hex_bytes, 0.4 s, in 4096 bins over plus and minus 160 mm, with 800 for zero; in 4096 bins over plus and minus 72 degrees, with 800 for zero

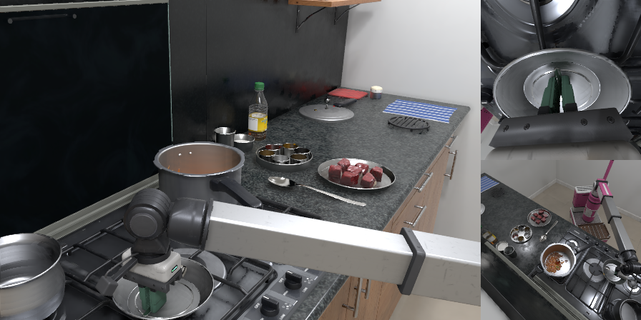R -146 574 709, 1 100 1, -90 0 43, 8. Camera 622, 1 38 93, 100 -3 0

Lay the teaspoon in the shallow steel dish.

8088037FF800800800B8D
